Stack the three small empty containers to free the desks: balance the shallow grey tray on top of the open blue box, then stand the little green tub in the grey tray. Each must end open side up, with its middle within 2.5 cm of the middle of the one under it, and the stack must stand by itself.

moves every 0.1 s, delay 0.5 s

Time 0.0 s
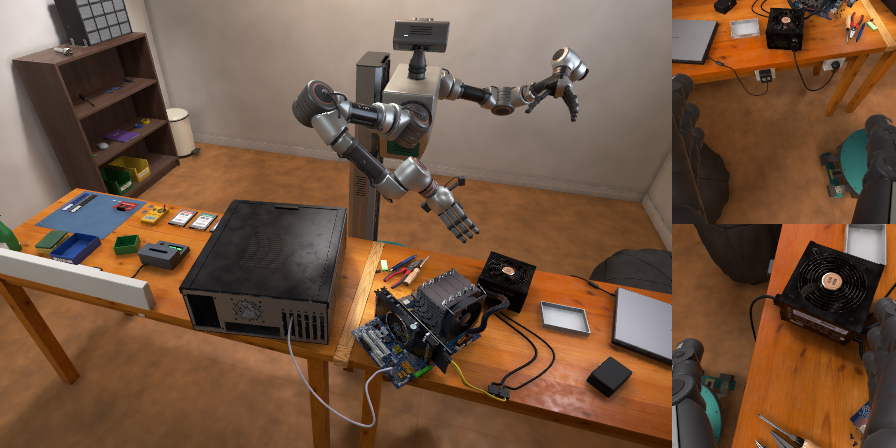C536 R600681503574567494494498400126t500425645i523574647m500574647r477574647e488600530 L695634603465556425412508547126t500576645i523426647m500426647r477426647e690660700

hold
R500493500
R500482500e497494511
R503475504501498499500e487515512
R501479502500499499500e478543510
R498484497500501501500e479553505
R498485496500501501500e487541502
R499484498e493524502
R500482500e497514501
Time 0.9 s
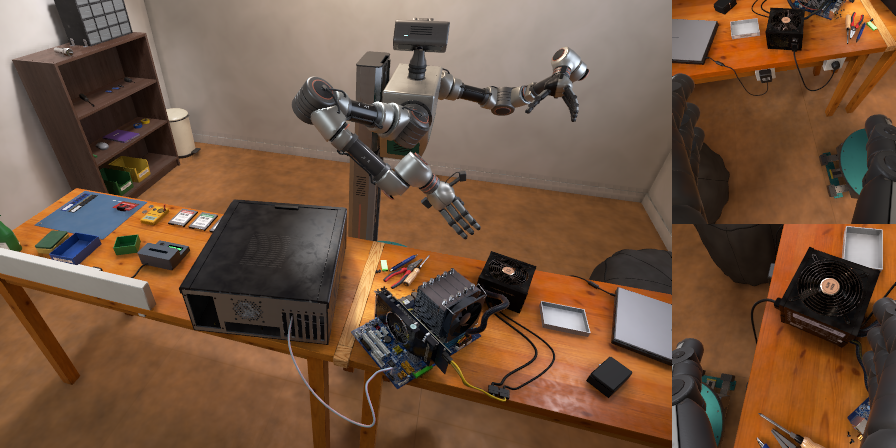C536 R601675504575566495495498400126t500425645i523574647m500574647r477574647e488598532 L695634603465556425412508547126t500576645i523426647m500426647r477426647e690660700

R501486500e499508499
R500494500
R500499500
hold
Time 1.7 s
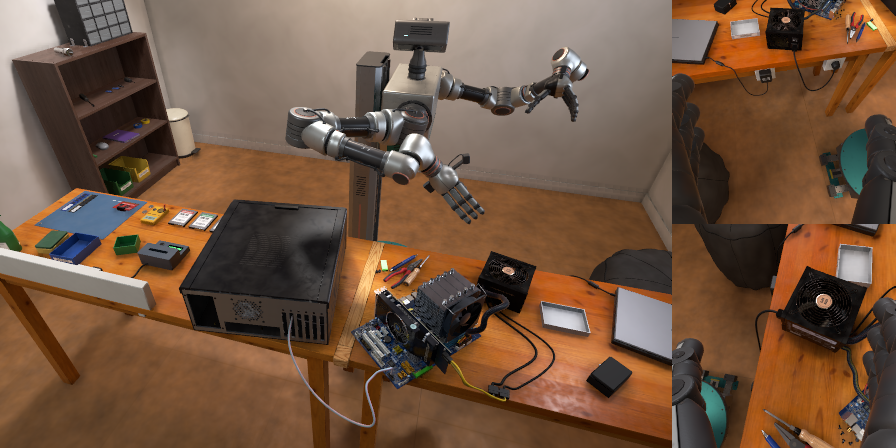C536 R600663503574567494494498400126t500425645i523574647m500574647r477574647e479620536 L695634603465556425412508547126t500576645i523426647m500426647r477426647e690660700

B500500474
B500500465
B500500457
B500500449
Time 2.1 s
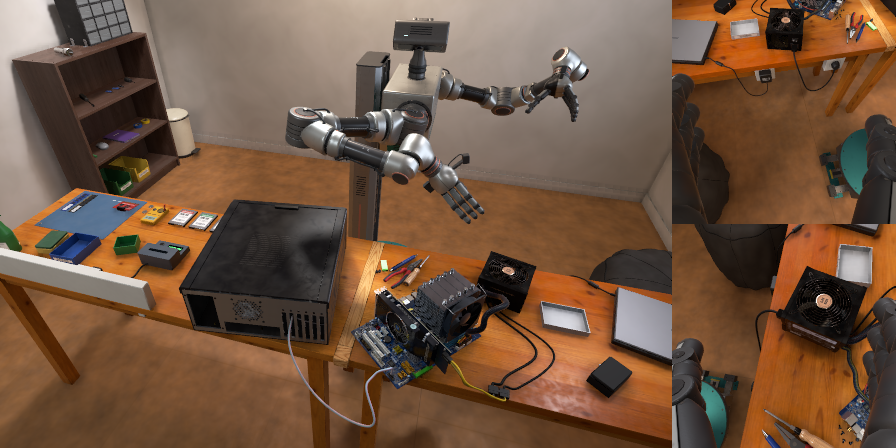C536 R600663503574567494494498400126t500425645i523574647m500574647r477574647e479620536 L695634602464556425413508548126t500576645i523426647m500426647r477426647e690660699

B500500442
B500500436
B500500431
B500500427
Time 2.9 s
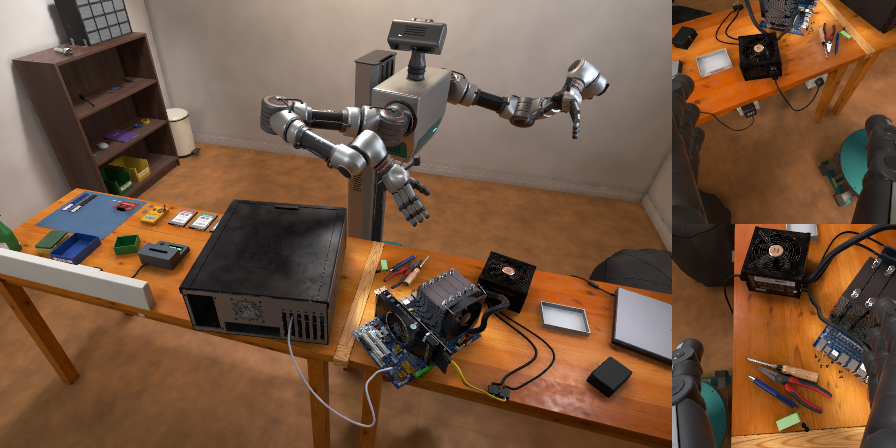C536 R562663499570566474467498406126t500425645i523574647m500574647r477574647e456620560 L681634569445556437429508570126t500576645i523426647m500426647r477426647e701660667

B500500420
B500500422
B500500424
B500500428
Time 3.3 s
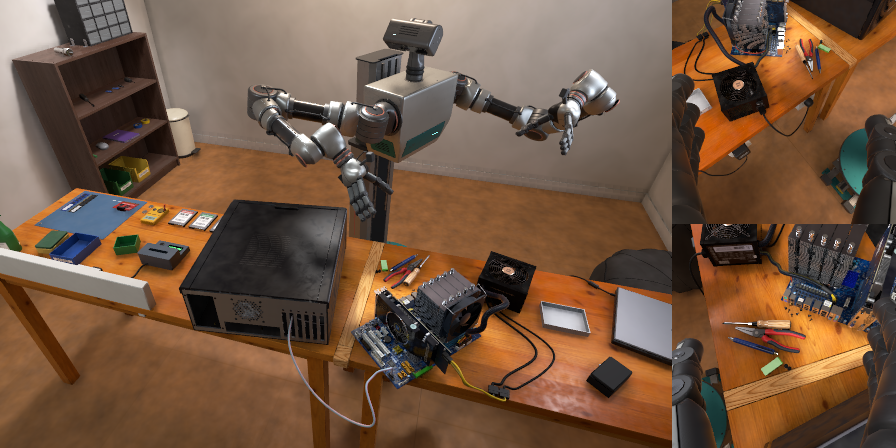C536 R530663504562566458446498416126t500425645i523574647m500574647r477574647e441620587 L661634544432556452447508584126t500576645i523426647m500426647r477426647e704660635

B500500433
B500500439
B500500445
B500500451
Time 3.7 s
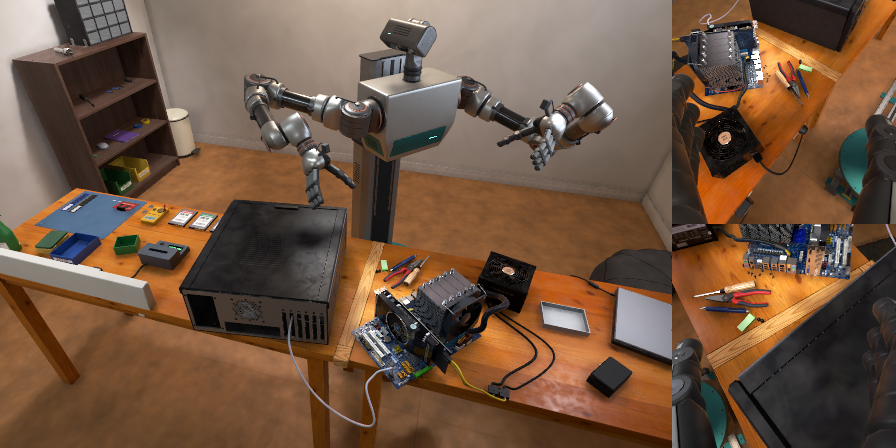C536 R498663516550566445427498431126t500425645i523574647m500574647r477574647e432620619 L635634523423556470469508595126t500576645i523426647m500426647r477426647e699660601

B500500459
B500500468
B500500477
B500500485
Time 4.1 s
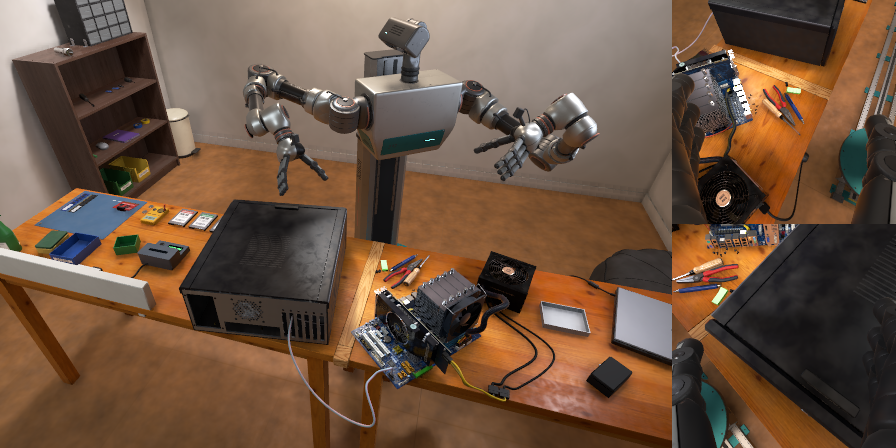C536 R475663532538566436415498447126t500425645i523574647m500574647r477574647e431620647 L611634512418556486488508599126t500576645i523426647m500426647r477426647e688660574

hold
hold
hold
Li500498499r500498499 B500500499
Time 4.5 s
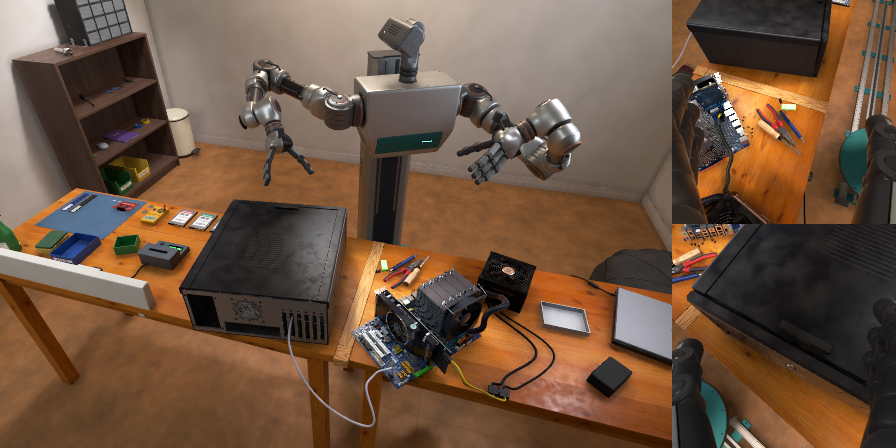C536 R463663543531566432410498457126t500425645i523574647m500574647r477574647e433620664 L596634507417556495500508600126t500576645i523426647m500426647r477426647e679660559

Li500491496r500491496
Li500483491r500483491
Li500481489r500481489
Li500481487r500481487
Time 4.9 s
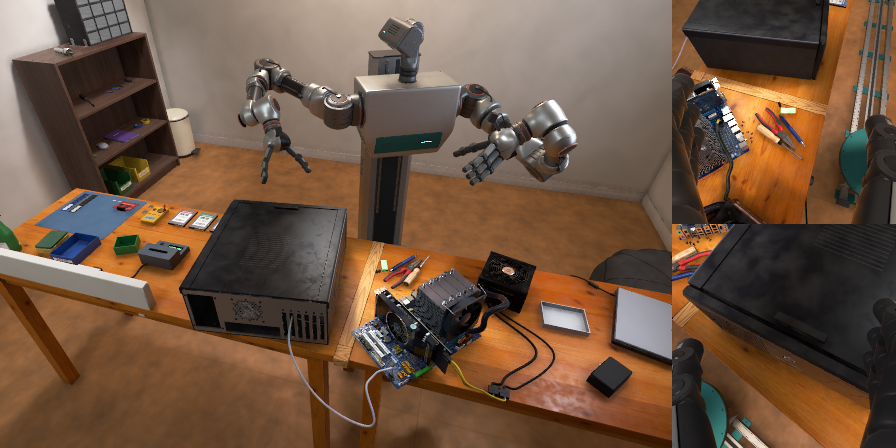C536 R462663545529566431409498459126t500425645i523574647m500574647r477574647e434620667 L594634507417556497501508600126t500576645i523426647m500426647r477426647e677660556

Li500486490r500486490
Li500492494r500492494
hold
Li500499499r500499499
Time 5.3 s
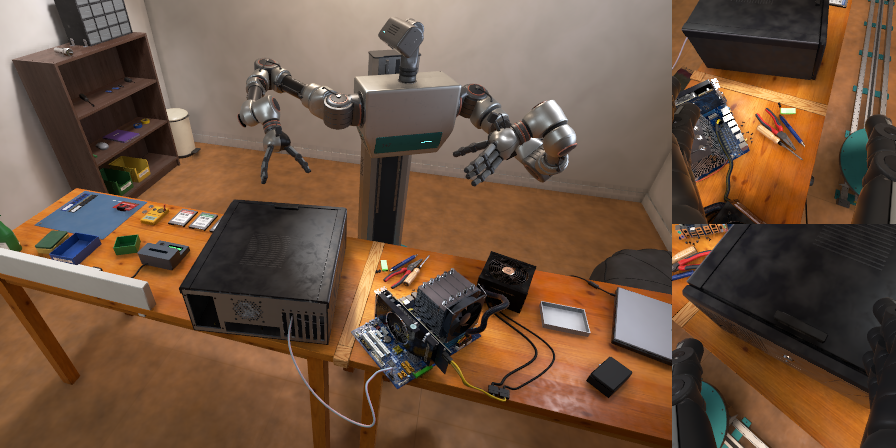C536 R461663545529566431409498459126t500425645i523574647m500574647r477574647e434620668 L593634507417556497502508600126t500576645i523414641m500426647r477414641e677660556

L506500497501499499500
L515500490501496499500
L526500483502492498500
L536500477503490497500
L542499474504488496500
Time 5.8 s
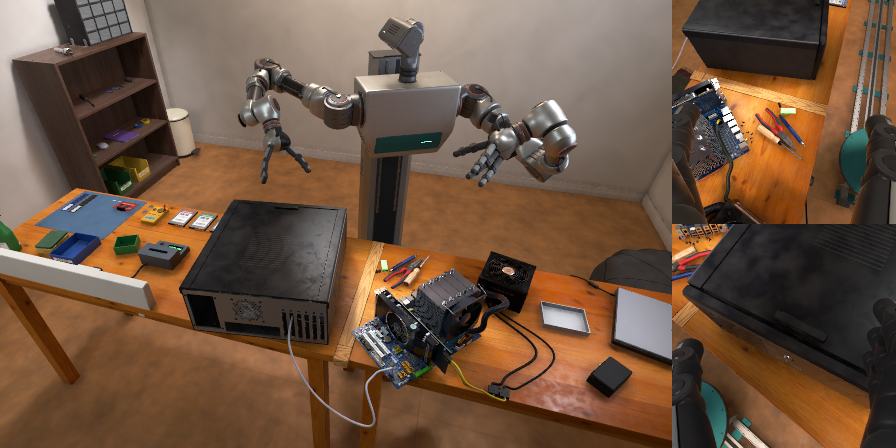C536 R461663545529567431409498459126t500425645i523574647m500574647r477574647e434620668 L593634507417556497502508600126t500576645i523398630m500426647r477398630e677660556

L544499472504487496500
L545500471504487495500
L545500471504487495500
L545500471504487495500
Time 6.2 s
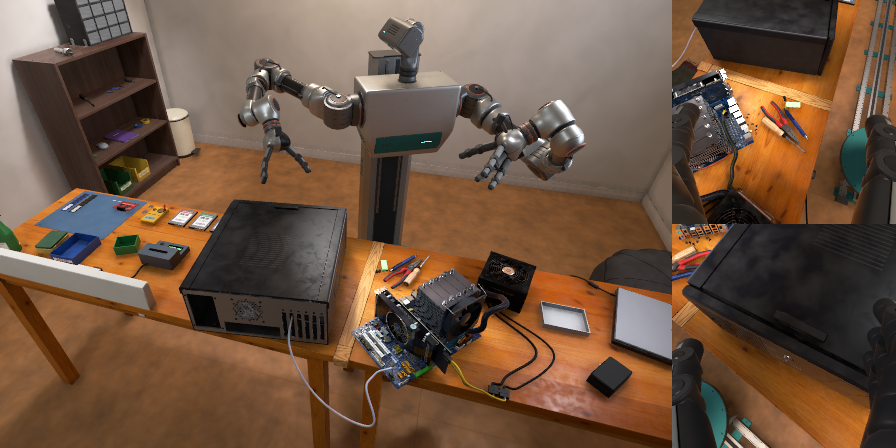C536 R461663545529566431409498459126t500425645i523574647m500574647r477574647e434620668 L600634502418557493496506600126t500576645i523397629m500426647r477397629e680658557

L545500471503487495500
L545501471503486495500
L544503471504486495500
L542509472504485495500
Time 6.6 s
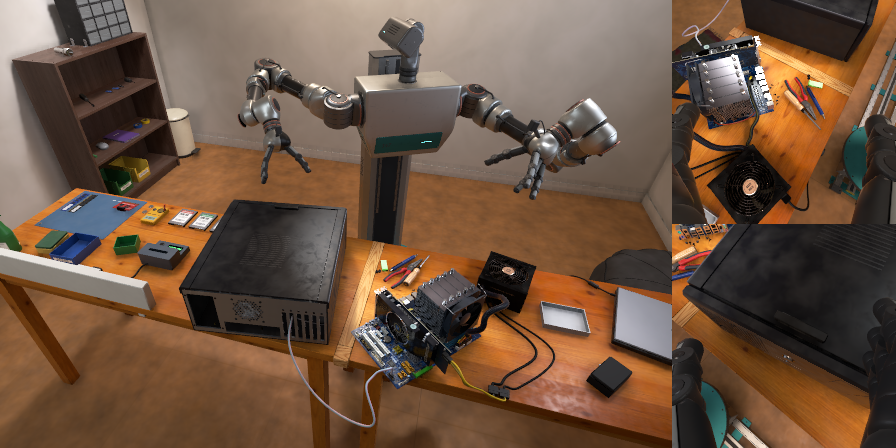C536 R462663545529566431409498459126t500425645i523574647m500574647r477574647e434620668 L619634490424563482478501598126t500576645i523397629m500426647r477397629e686652559

L540518473504484494500
L536529477505483494500
L529539481505483494500
L521547485504484494500
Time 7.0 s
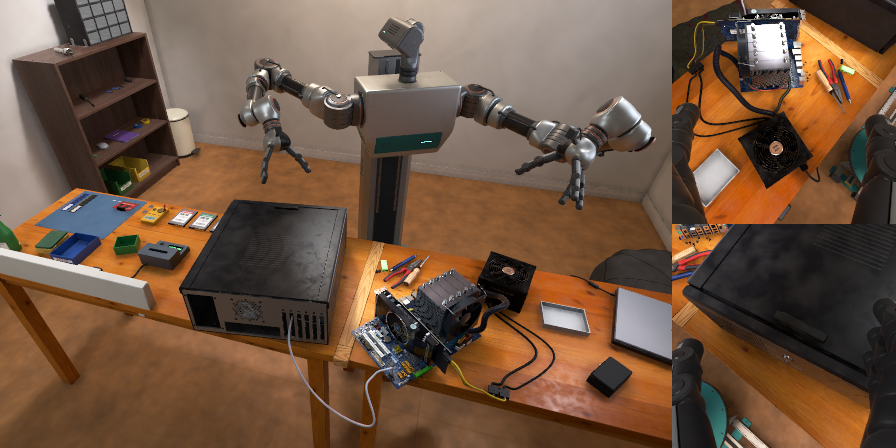C536 R461663545529566431409498459126t500425645i523574647m500574647r477574647e434620668 L637634479431568474462497592126t500576645i523397629m500426647r477397629e689643560

L514551489504485494500
L510553493504486495500
L507553495504487495500
L507553495503487496500
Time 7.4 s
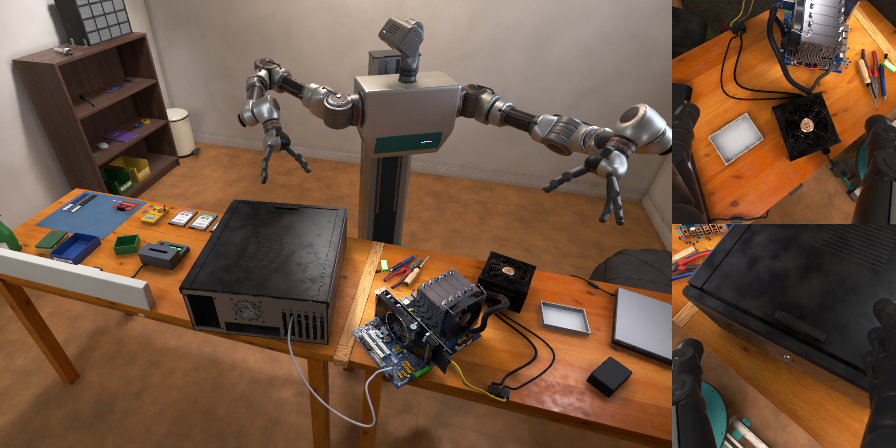C536 R461663545529566431409498459126t500425645i523574647m500574647r477574647e434620668 L657642466445575464439494579126t500576645i523397629m500426647r477397629e689638560

L507553495503487496500e499524503
L507553495504487496500
L506553495504487496500
L507551495504488495500
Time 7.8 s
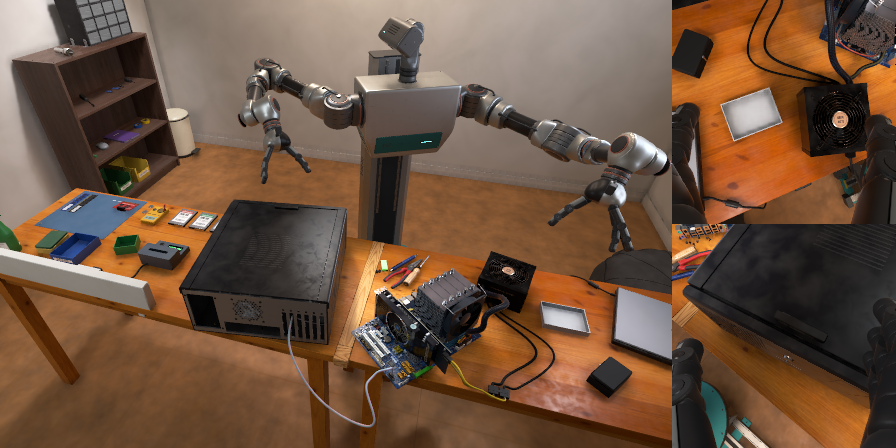C536 R461663545529567431409498459126t500425645i523574647m500574647r477574647e434620668 L665664461460582459423494563126t500576645i523397629m500426647r477397629e691646562

L506546496504489496500
L505537496503491497500
L504527497501493497500
L502516499501496498500
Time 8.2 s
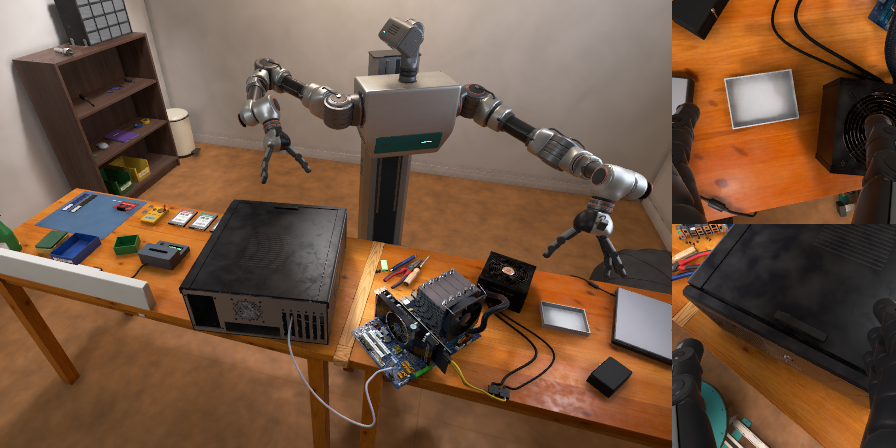C536 R462663545529567431409498459126t500425645i523574647m500574647r477574647e434620668 L668687459473586457412496546126t500576645i523397629m500426647r477397629e691656564

hold
L500501500
hold
hold
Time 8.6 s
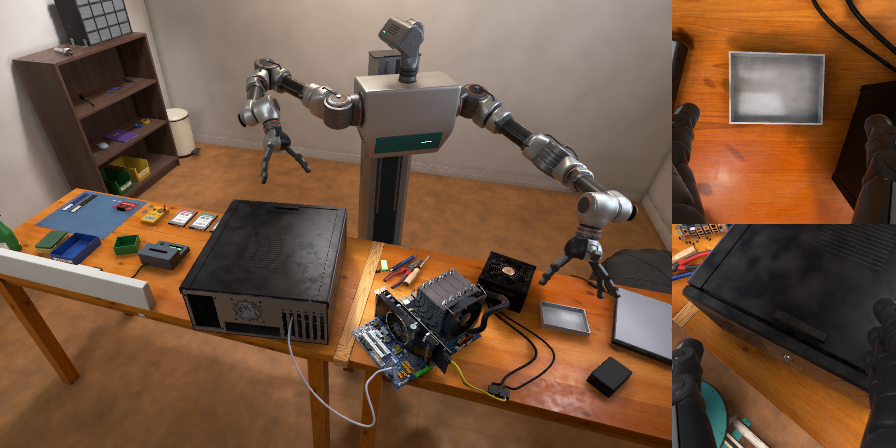C536 R461663545529567431409498459126t500425645i523574647m500574647r477574647e434620668 L671707457485590459405498531126t500576645i523397629m500426647r477397629e687661563

L498509494
L497518487
L497522486
L497522488
L498520492
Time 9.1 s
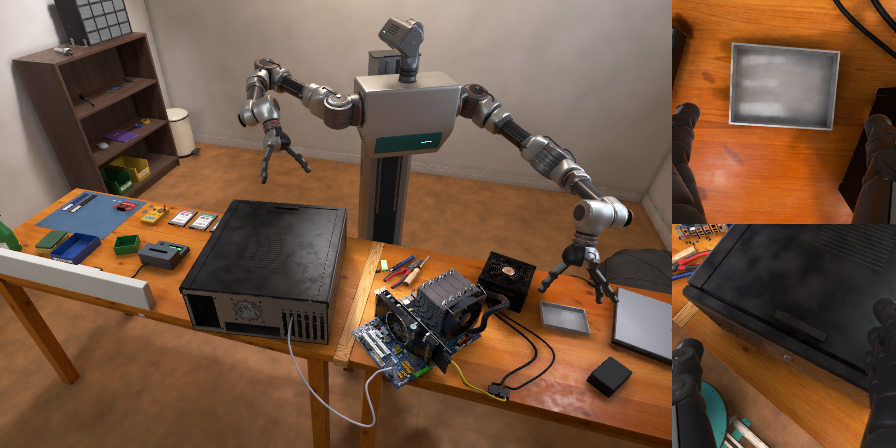C536 R461663545529567431409498459126t500425645i523574647m500574647r477574647e434620668 L672711456488591459404500528126t500576645i523397629m500426647r477397629e686662563

L499517496
L500515498
L500514499
L500509500
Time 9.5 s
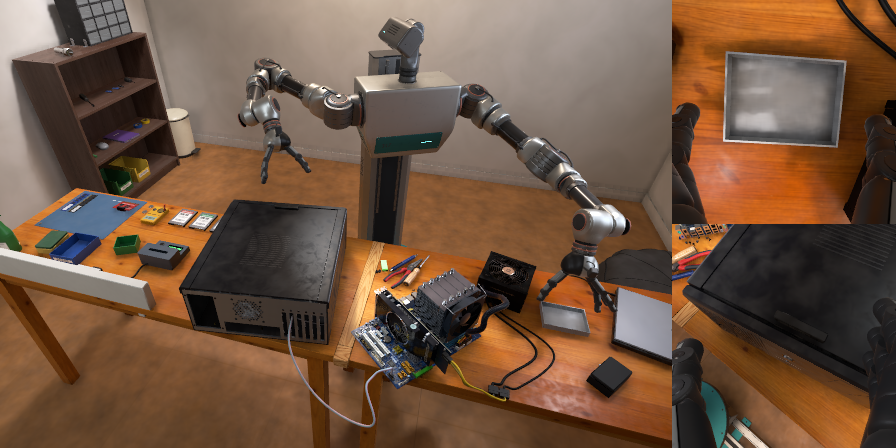C536 R461663545529567431409498459126t500425645i523574647m500574647r477574647e434620668 L671718452488591460404499528126t500576645i523397629m500426647r477397629e681663559

hold
L500499500
hold
hold
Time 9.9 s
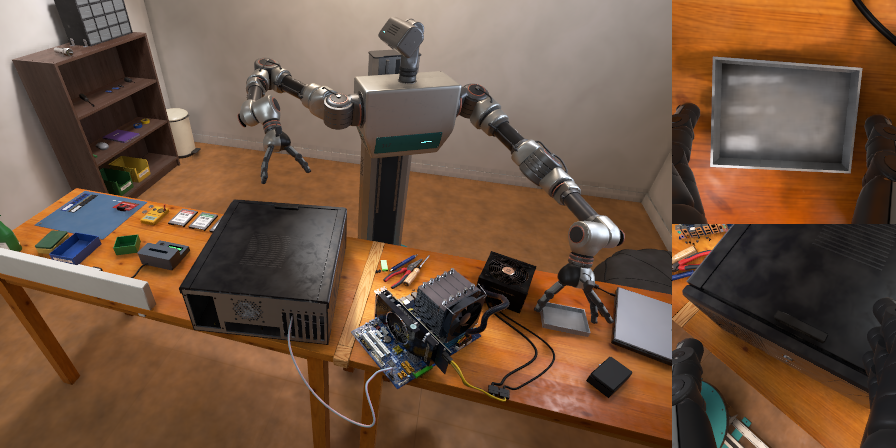C536 R461663545529567431409498459126t500425645i523574647m500574647r477574647e434620668 L670726450488591460404500528126t500576645i523397629m500426647r477397629e675664556

hold
Lt500494500m500506500
Lt500489500m500511500
Lt500489500m500512500
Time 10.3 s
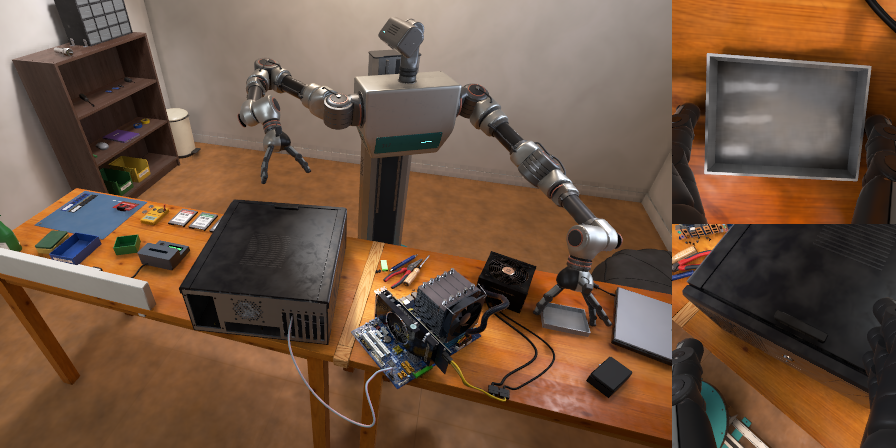C536 R461663545529567431409498459126t500425645i523574647m500574647r477574647e434620668 L670728450488591459404500528126t500576645i523397629m500426647r477397629e674665556

Lt500490499m500510499
Lt500501501i500501501m500504502r500501501
Lt500498502i500504504m500510503r500504504
Lt500494503i500506505m500516504r500506505
Lt500491503i500506505m500513503r500506505
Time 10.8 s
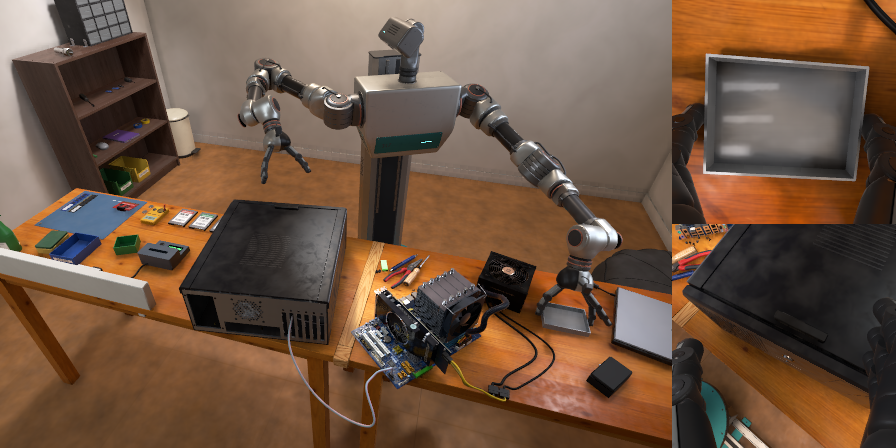C536 R461663545529567431409498459126t500425645i523574647m500574647r477574647e434620668 L670728450488591459404500528117t500569645i523397629m500433647r477397629e674665556

L500494500t500488502i500506505m500514502r500506505
L500482500i500506505r500506505
L500469501t500490502i500507505m500515502r500507505
L500458504500499500500
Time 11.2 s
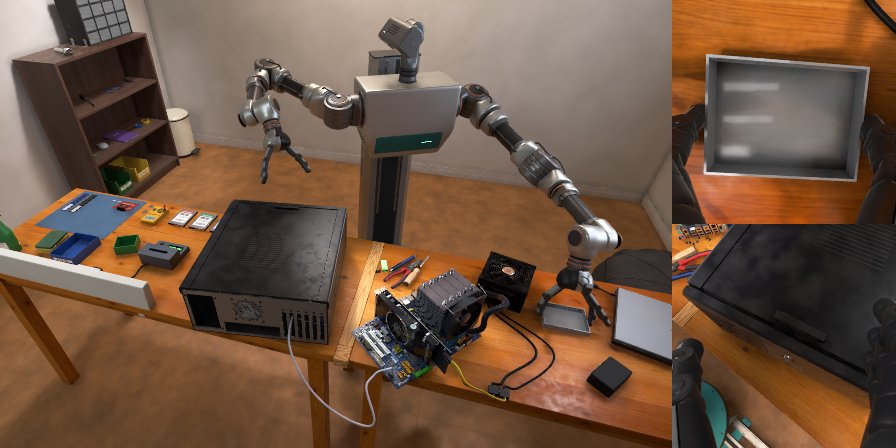C536 R461663545529567431409498459126t500425645i523574647m500574647r477574647e434620668 L670728450488591459404500528117t500570645i523399631m500435647r477399631e674665556

L500451508500497500500
L501449512500496500500i500504502r500504502
L501449514500495500500i500505503r500505503
L500449515501494501500e516484508
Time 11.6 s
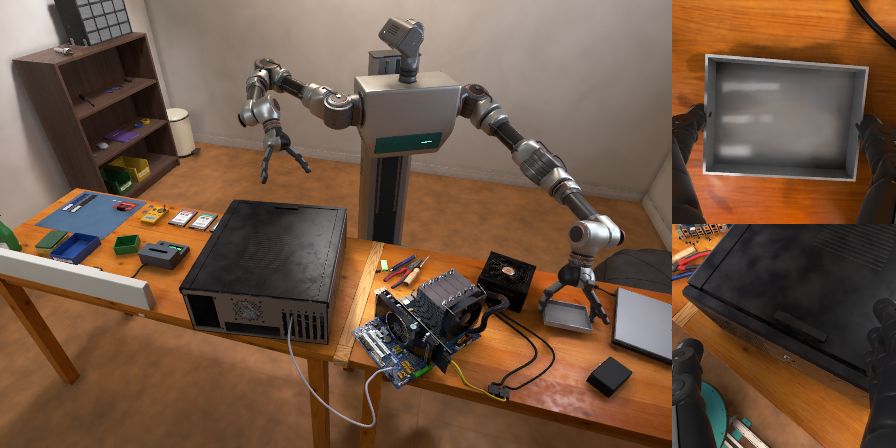C536 R462663545529567431409498459126t500425645i523574647m500574647r477574647e434620668 L670722450488591459404500528115t500567645i523406637m500435647r477406637e676664556

L500451514501495501500i500505503r500505503
L500456513501496500500
L500463510500496500500
L500473507500497501500
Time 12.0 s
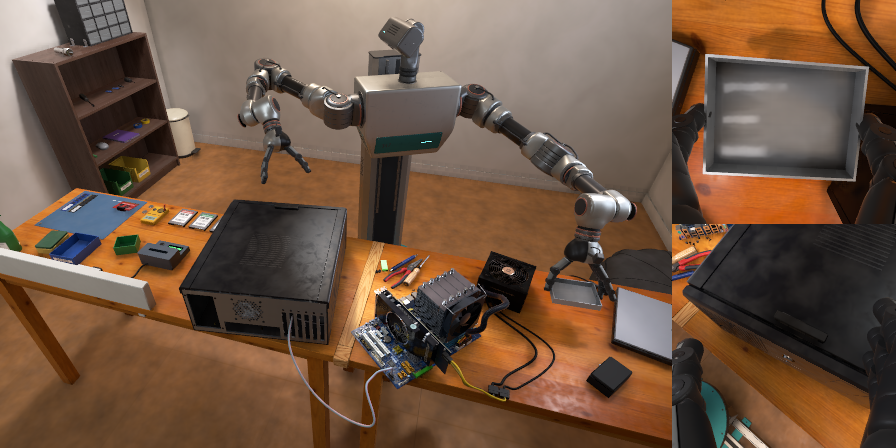C536 R461663545529566431409498459126t500425645i523574647m500574647r477574647e434620668 L670704453490590458403501524115t500568645i523411640m500435647r477411640e685658560

L501483505
L500493502501499500500
hold
hold
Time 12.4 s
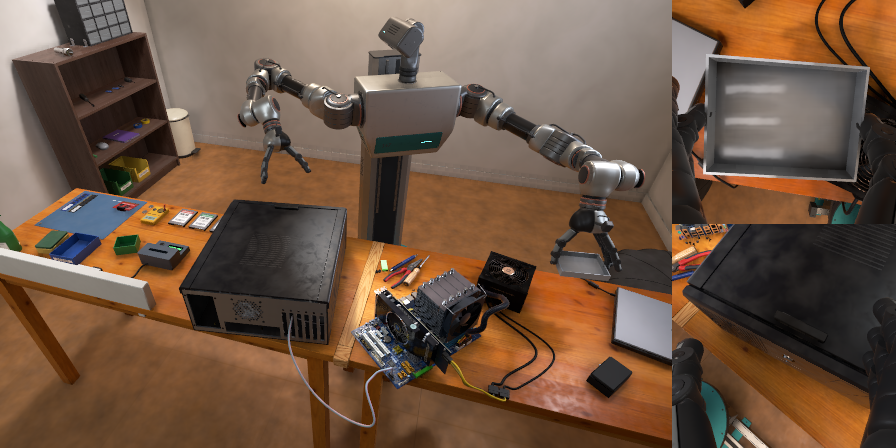C536 R461663545529566431409498459126t500425645i523574647m500574647r477574647e434620668 L670681459494590457401501516115t500568645i523417643m500435647r477417643e691650563

hold
B500499500
B498496497
B495492493
